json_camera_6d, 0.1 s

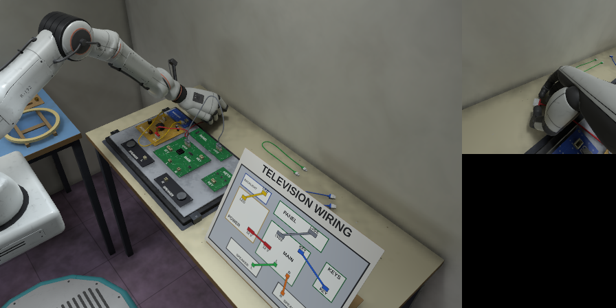R -84 -163 1598, 9 30 95, 98 12 -13, 12, tips 24 43 154, 24 91 157, 9 62 106, -14 57 94, -30 56 85. Base. Camera 967, 0 -74 -67
{"arm": {"position": [-0.084, -0.163, 1.598], "rotation": [0.150, -0.948, 0.281, 0.985, 0.119, -0.126], "gripper": 0.012, "thumb": [0.024, 0.043, 0.154], "index": [0.024, 0.091, 0.157], "middle": [0.009, 0.062, 0.106], "ring": [-0.014, 0.057, 0.094], "little": [-0.030, 0.056, 0.085]}, "base": [0.000, 0.000, 0.000]}

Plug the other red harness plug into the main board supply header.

{"arm": {"position": [-0.083, -0.161, 1.602], "rotation": [0.150, -0.948, 0.280, 0.985, 0.119, -0.127], "gripper": 0.012, "thumb": [0.024, 0.042, 0.155], "index": [0.025, 0.091, 0.157], "middle": [0.009, 0.062, 0.106], "ring": [-0.014, 0.057, 0.093], "little": [-0.030, 0.056, 0.084]}, "base": [0.000, 0.000, 0.000]}
